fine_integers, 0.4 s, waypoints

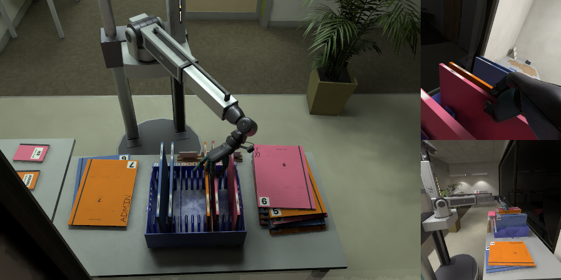R 801 181 248, 38 -15 -91, 2 -99 17, 4, tips 19 45 119, 23 67 123, 4 62 123, -16 131 104, -32 101 98. Base. Camera 1531 -55 1359, -63 17 -76, 23 97 3
80105,18092,24768,29240,730,5671,401,1937,4515,11931,2253,6675,12340,361,6158,12337,-1634,13055,10389,-3194,10138,9831,0,0,0

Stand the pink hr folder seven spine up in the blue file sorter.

80103,18067,24823,29238,731,5682,2259,1688,3148,12328,2007,6583,12343,447,6158,12245,-1734,14155,9289,-3634,11471,8779,54,53,0
